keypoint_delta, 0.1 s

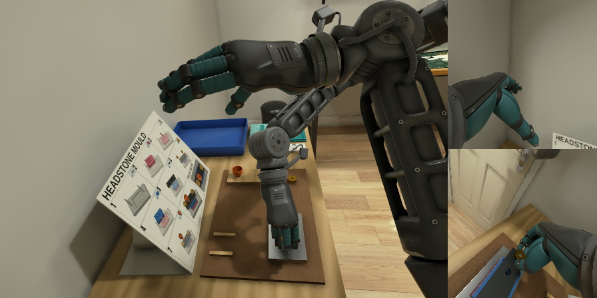R 79 536 437, 0 100 1, 5 1 -100, 19, tips 15 31 124, 24 66 125, 6 64 125, -10 42 58. L -45 139 351, -78 57 26, 61 57 56, 96, tips 15 12 123, 21 -106 124, 4 -106 125, -13 -107 122. Camera 1435, -7 53 84, 99 13 0

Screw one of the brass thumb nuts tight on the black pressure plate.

R501499500511500480490500513t502512497i499494498m501496498r500501499 L500500500500500500500500500
